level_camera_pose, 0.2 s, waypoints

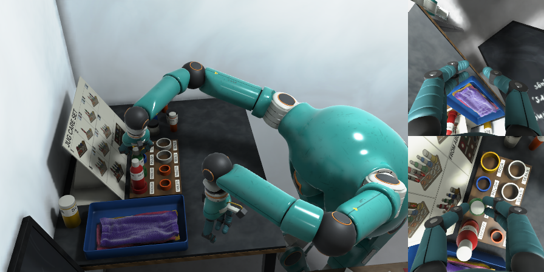R -262 981 1187, -17 89 43, 91 -3 42, 25, tips 0 -21 145, 12 20 147, -12 22 146. L 11 946 791, -1 100 0, -56 0 -83, 24, tips 0 21 145, 12 -20 146, -12 -21 146. Base. Camera 1110, -2 61 79, 100 3 0
R435745547483589543591497542025t500500500i500500500m500500500 L503736448499600500444500417024t500500500i500500500m500500500 B500500500

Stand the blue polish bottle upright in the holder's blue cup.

R435745547483589543591497542042t500490500i500510500m500507500 L503736448499600500444500417025t500501500m500499501
